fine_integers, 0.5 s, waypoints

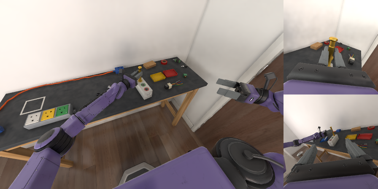R 311 -504 229, 77 64 -7, 62 -76 -21, 94. L 647 -208 144, 52 -86 0, -86 -52 0, 19. Camera 123 -28 575, 60 -23 -76, -35 -94 0
31132,-50433,22890,-18851,-4615,-16249,9400,64652,-20816,14449,15977,-9014,15956,1861

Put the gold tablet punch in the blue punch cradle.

31101,-50396,22927,-18854,-4621,-16253,9400,65009,-18412,17858,18379,-8685,15842,4
